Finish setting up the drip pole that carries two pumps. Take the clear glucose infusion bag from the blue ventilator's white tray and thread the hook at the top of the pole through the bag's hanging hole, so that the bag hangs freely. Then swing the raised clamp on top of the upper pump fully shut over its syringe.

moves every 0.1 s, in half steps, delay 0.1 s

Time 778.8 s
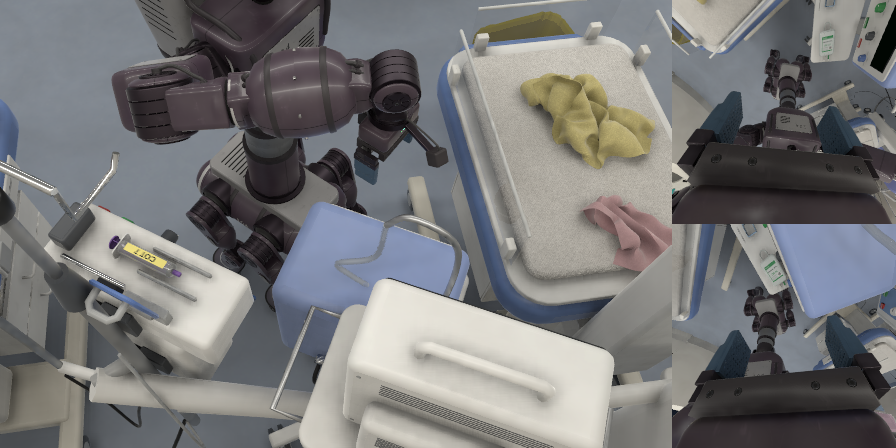C562 R522714399499600500441500419094e437686400 L569681478500600500441500419094e538663554

hold
R501500502499500498500 L496508498
R502498503495500494500 L491518494500498500500e516506508
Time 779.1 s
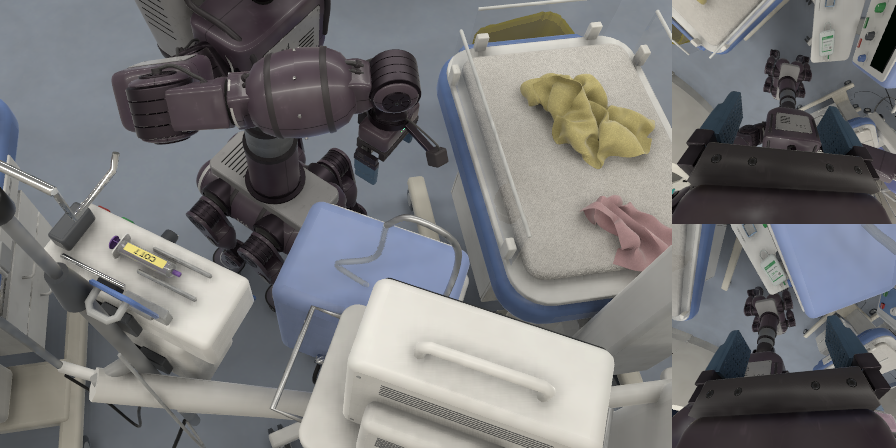C562 R522714399500600500441500420094e437686400 L569682478500600500441500419094e538663554

R504494505490500487500 L482538489e530514513
R508492507487500482500 L474558482500496500497e538518514
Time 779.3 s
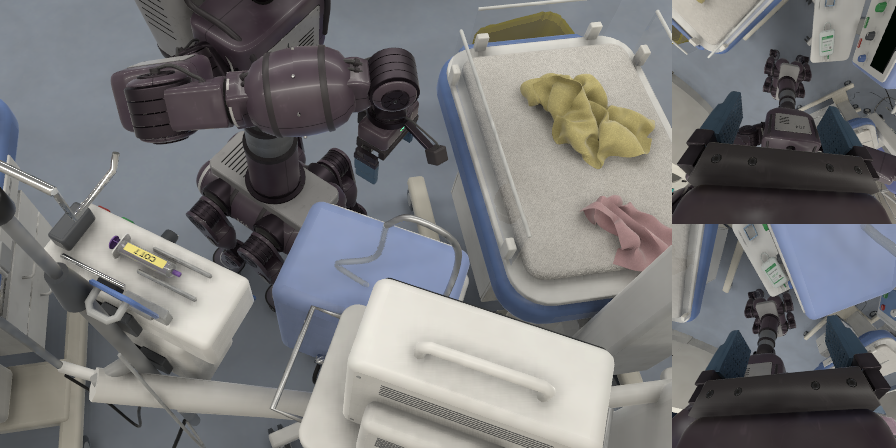C562 R522714399503600497441500420094e435685401 L567685477500600500442500419094e541664556

R510490510482500476500 L462580476500494500500e528516511
R513486510480500470500 L455594469500492500500e520512503
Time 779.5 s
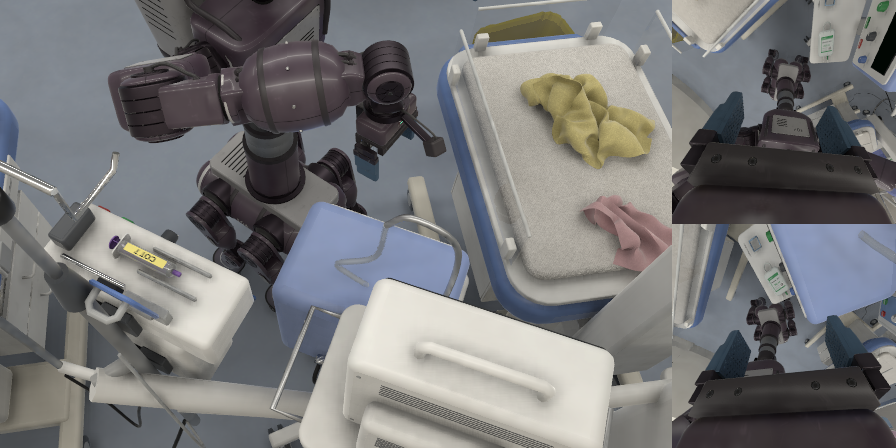C562 R524713400511599491441499420094e433685401 L564692475501600500443500418091e544666557

R512484513478500467500 L448604467500492500500e516510495
R512482513477500465497 L448606467498492501500e510506487
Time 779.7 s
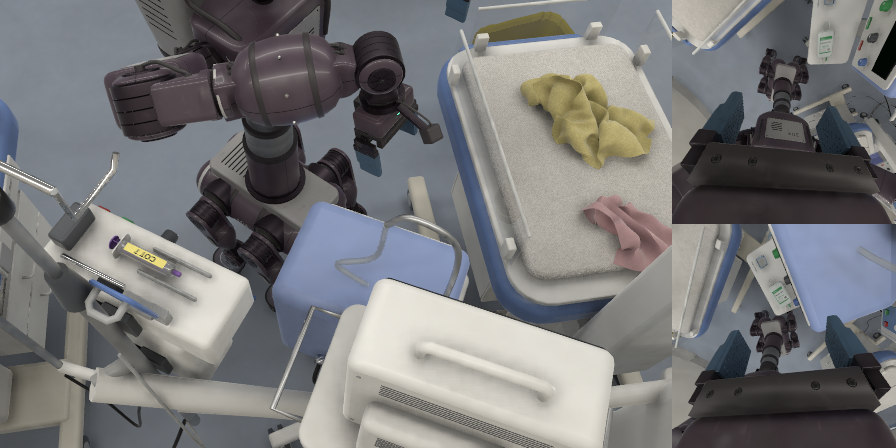C562 R525711401522596484440500420094e429685401 L559703472501600500446501416091e546667556

R514484515475500466500 L449606468498492501500e503504480
R512484516475498466496 L452606469500490503496e499504471
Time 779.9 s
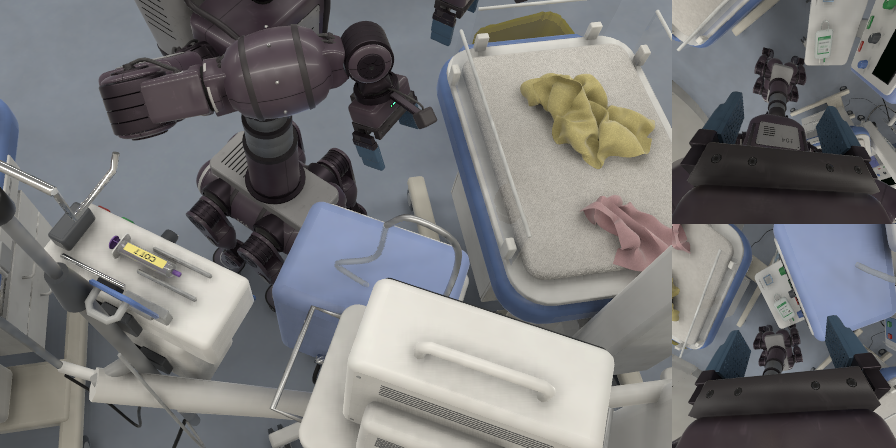C562 R526710403533591475440500420094e426684401 L554714468500600500448500415091e546667555

R514482515475498466500 L449604465500492500500e497504462
R512482513477500465500 L449606465500492500495e495506454
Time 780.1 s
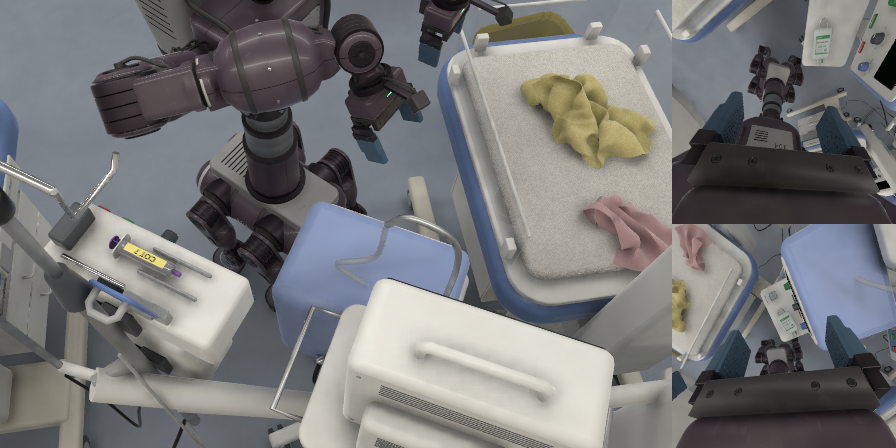C562 R527708404543584468441499419090e423684402 L549724465500600500451500413091e546668551

R511484514478500467500 L448606467500492500500e492508449
R512482516476500468500 L451606467498492501500e493510443
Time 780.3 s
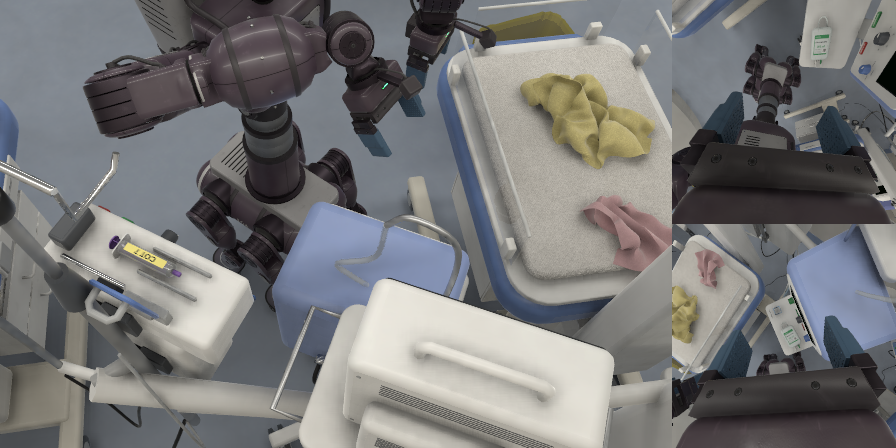C562 R529706406553576461441500420090e420684402 L543735462500600500453501412086e545669546

R512480516476500468500 L451604467498492501500e491512437
R512480516475500466500 L451604467500492500497e486514431
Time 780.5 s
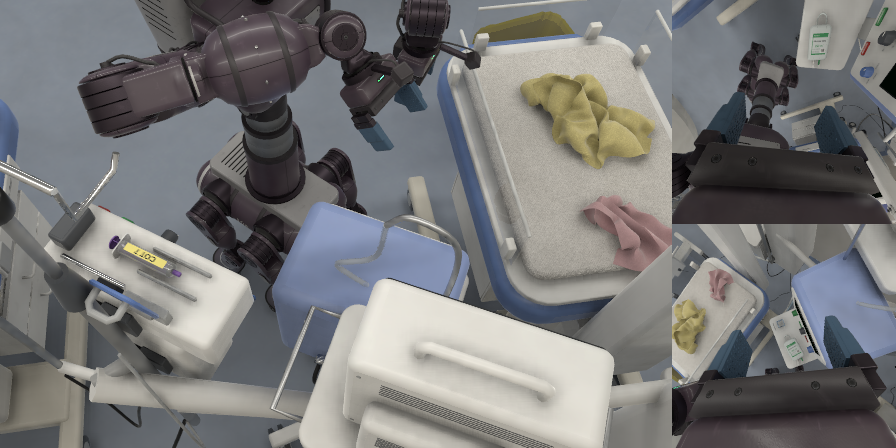C562 R530704407560566455440500420090e419684402 L539745458500600500456500410086e544670539

R509482516477500465497 L449606468500492500500e482518426
R509482516477498465500 L449606465500492500500e482524422
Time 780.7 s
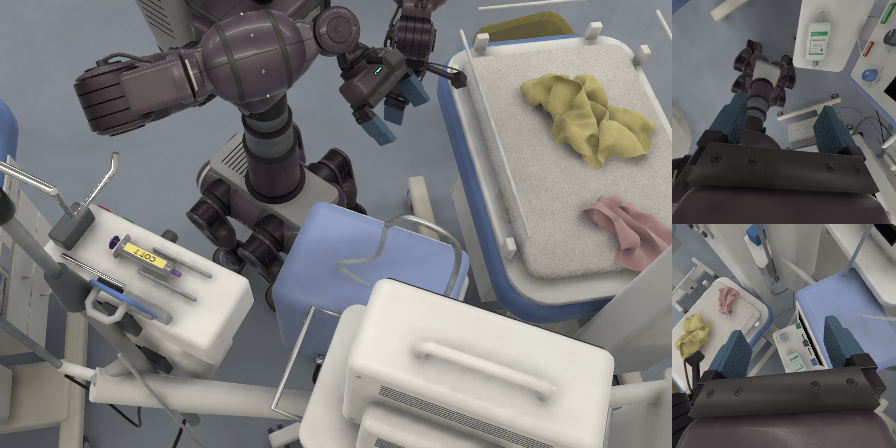C562 R531702409568554450440500420090e418684403 L533756455500600500458501409083e542671532

R509480516476498468500 L451606467498492501500e478528419
R510480517476500468500 L451606467498492501500e474532417
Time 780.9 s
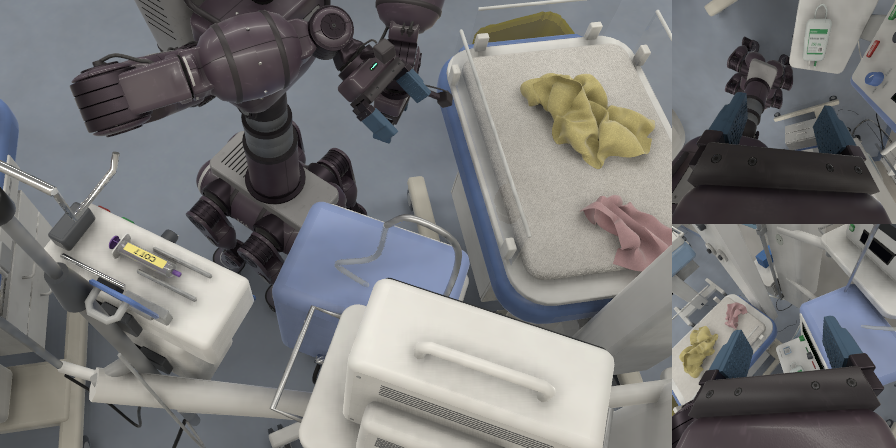C562 R532700410573541446441500419087e417684402 L528767451500600500461500408083e540674524

R510480517475500466500 L449604468500492500500e470538415
R508480517475500466500 L451604467500492500496e466544413
